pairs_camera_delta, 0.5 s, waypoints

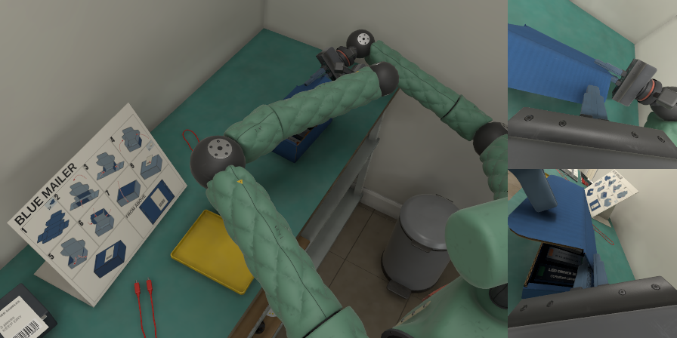R 173 -261 1516, -77 63 -8, -58 -75 -31, 7. L 232 -235 1432, -44 -3 90, 55 -80 24, 0. Base. Camera 1127, 1 -64 -77

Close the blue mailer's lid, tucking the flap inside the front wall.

R: position x=+3 y=+3 z=+2 rotation rx=+2.0 ry=-1.9 rz=+2.0 grip=-1 | L: position x=-14 y=+17 z=+36 rotation rx=-0.6 ry=+0.4 rz=-0.3 | base forward=+0 left=+0 turn_left=+0.0
